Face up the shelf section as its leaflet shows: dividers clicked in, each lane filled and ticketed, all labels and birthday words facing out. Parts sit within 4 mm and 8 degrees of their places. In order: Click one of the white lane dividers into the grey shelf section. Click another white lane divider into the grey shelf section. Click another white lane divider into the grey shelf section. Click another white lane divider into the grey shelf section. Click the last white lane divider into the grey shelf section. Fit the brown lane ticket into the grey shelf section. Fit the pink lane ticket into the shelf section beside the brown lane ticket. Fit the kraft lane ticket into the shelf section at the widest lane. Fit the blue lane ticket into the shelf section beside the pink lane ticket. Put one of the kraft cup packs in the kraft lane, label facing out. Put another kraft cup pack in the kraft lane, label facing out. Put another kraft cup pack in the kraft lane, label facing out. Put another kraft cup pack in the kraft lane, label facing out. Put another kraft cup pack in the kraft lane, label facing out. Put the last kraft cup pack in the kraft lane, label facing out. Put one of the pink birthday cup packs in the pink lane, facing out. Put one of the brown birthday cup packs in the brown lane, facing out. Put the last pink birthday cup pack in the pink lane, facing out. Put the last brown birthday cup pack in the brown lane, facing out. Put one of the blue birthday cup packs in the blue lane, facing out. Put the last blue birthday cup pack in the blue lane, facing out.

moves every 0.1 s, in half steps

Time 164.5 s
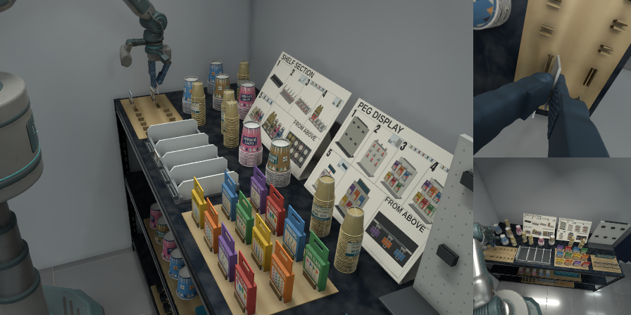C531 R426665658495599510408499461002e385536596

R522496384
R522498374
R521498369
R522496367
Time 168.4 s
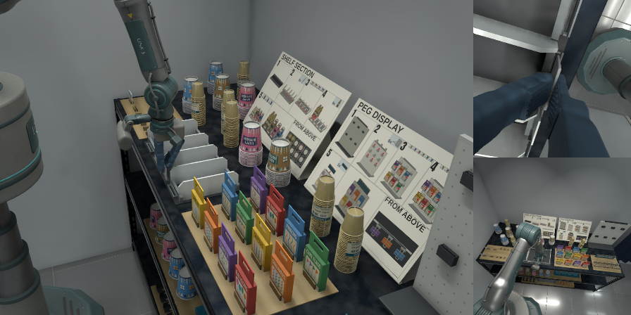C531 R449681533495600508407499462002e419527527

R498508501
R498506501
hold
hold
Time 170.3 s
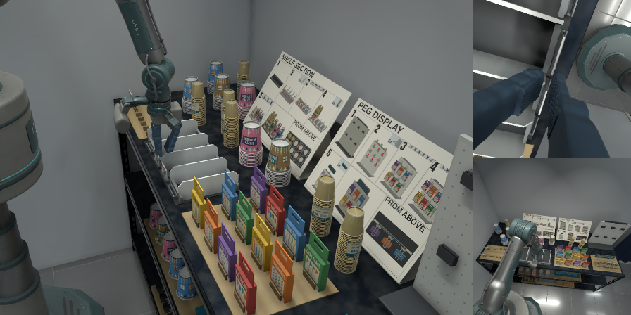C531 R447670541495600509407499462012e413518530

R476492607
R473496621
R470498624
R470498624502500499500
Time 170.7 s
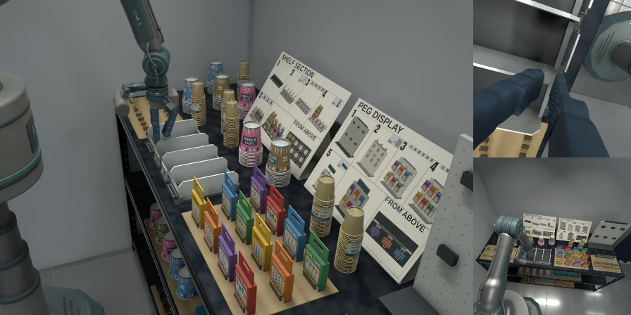C531 R442669565495600508407499462012e409517546

R471498623
R471496623
R471498623
R472498625
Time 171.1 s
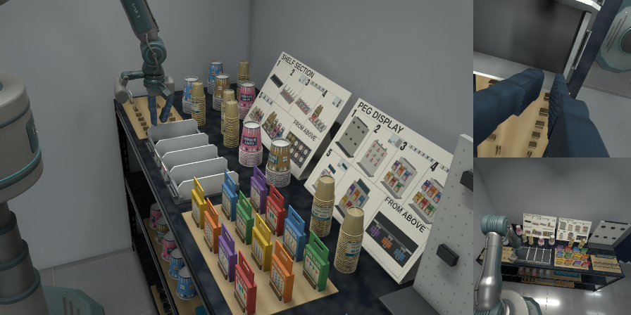C531 R436669590496600508407499463012e403519563

R472498625
R473496623502498499500
R473498623
R473498623
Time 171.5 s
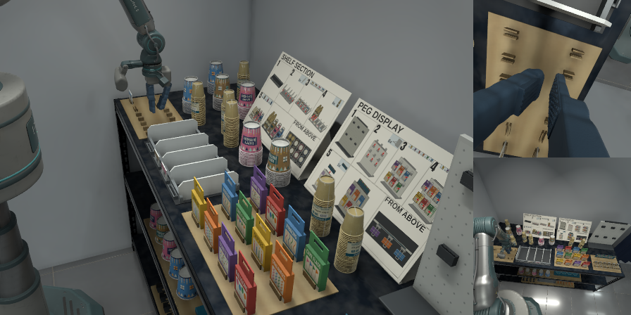C531 R431669616496600508408500462012e396522577

R473498621
R473498621
R473496621
R473496621
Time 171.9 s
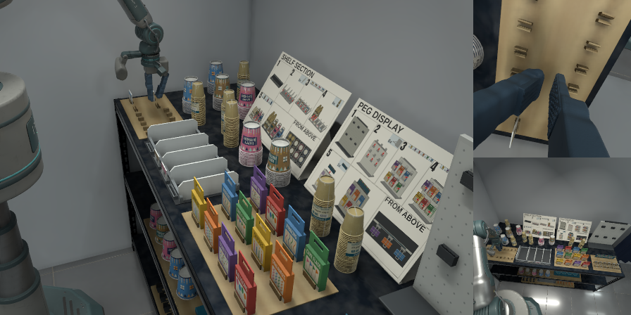C531 R426669641496600508408500462012e388530590

R473496621
R473498621
R473498621
R474500617
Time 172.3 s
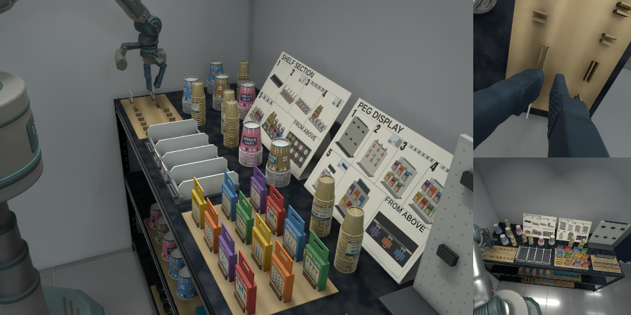C531 R420669667496600508408499462012e382541600

R476502607504500499500
R480508584
R486516556
R493516529502498499500
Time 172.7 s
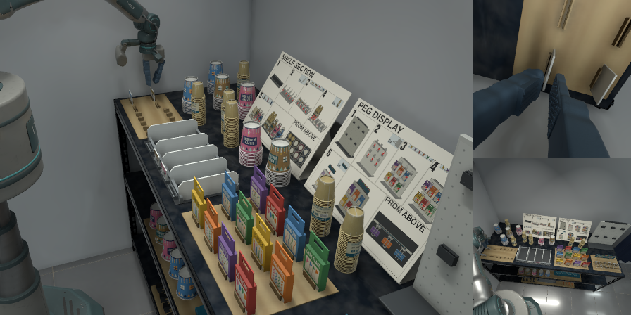C531 R417672683496600509408500461012e377556607

R498508510
hold
hold
hold
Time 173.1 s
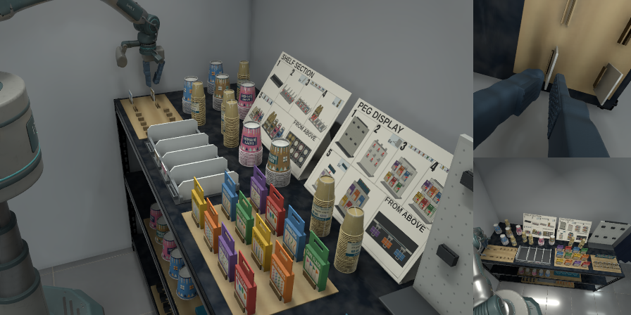C531 R417673684496599510408501461012e377558607

R499498498
hold
R499506494
R500514492
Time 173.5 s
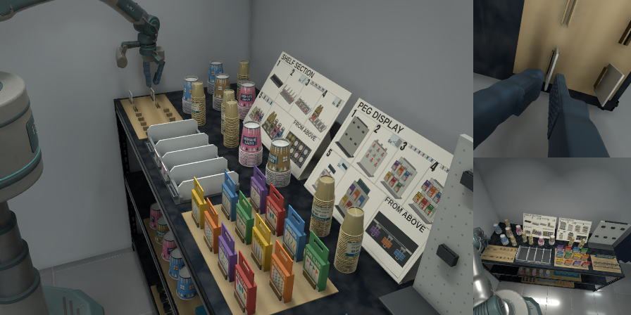C531 R417674683497599510408501461012e377559608

R500528492
R499534496
R499530498
R499520498500500500500
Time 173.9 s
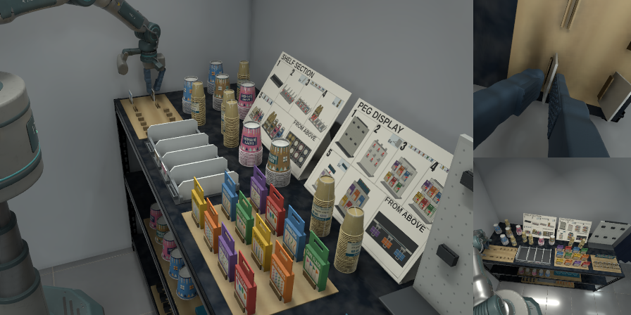C531 R417681683496599510408500461012e377564608

R500510498
R502506499
R504500499
hold
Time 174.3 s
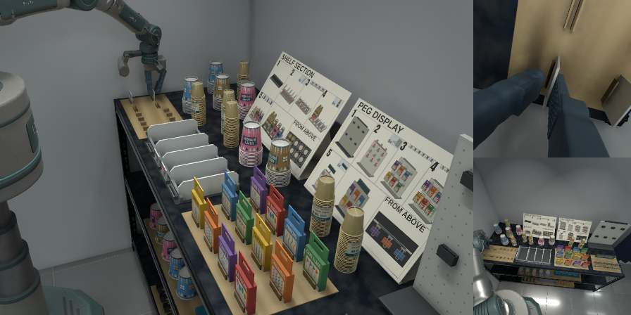C531 R418683683496599509408500461012e377568608

hold
R499496498500500500488
hold
hold
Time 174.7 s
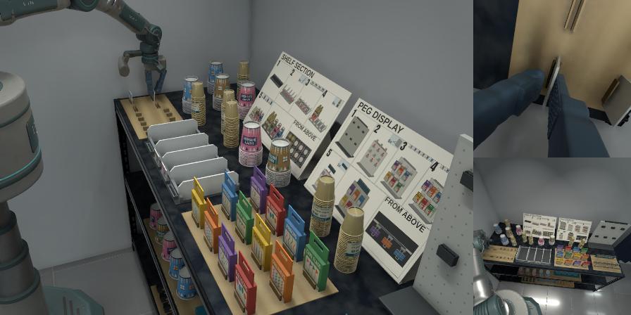C531 R418683683496600509408500461006e378568608

hold
hold
hold
R499494498
R499482498
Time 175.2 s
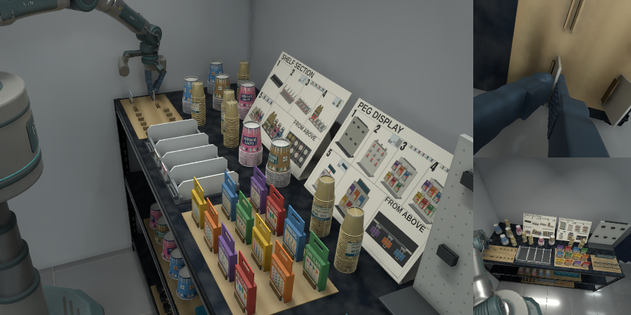C531 R418683683496600509408500461002e378568608

R499466498
R499442498
R497428495
R499432496
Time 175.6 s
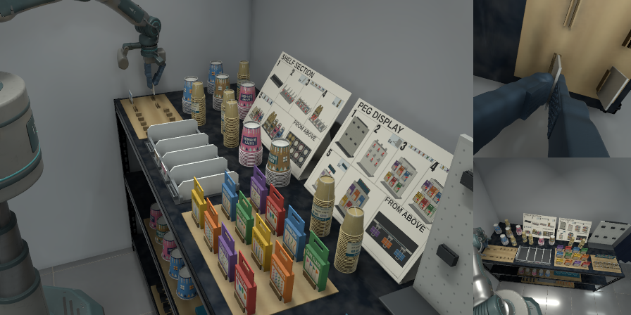C531 R418673684496599510408501461002e377559607

R497452495
R499476496
hold
hold
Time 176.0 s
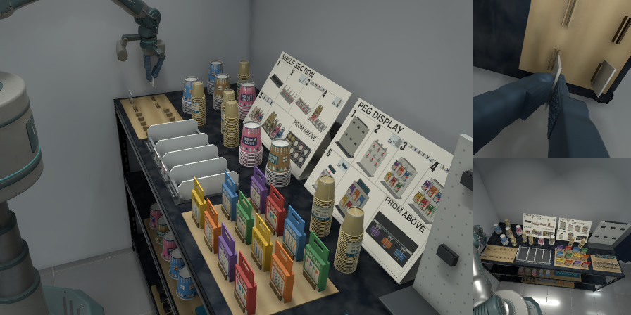C531 R418667683496600509408500461002e377554607

hold
hold
R497494495
R498494493
hold
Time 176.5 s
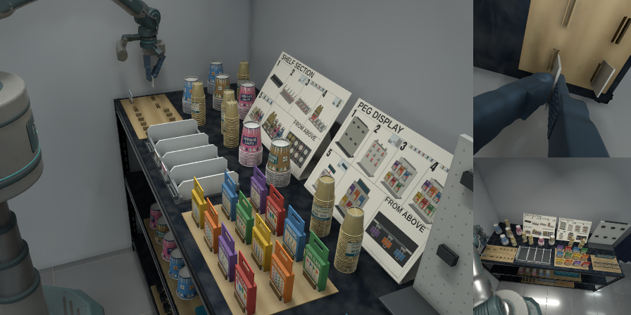C531 R418667683496599509408500461002e377554607

hold
hold
R500484482
R503470464
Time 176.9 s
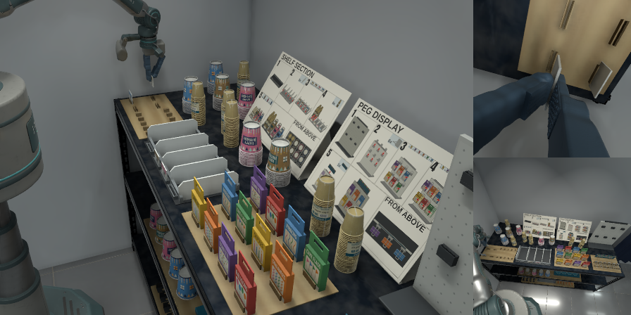C531 R418666681496600509408500461002e377552606

R507464436
R511474410
R515486388
R515492378
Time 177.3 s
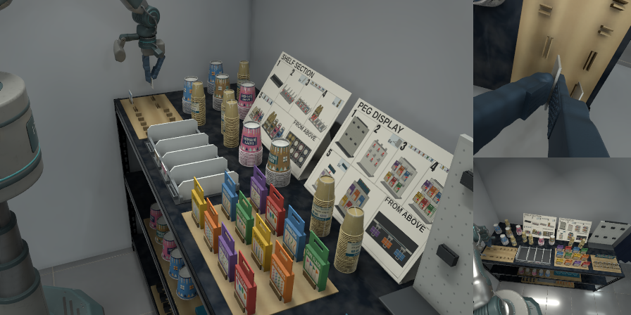C531 R420661663497599510408501461002e380536599

R514496372
R514496372498500501500
R514498372
R516496372
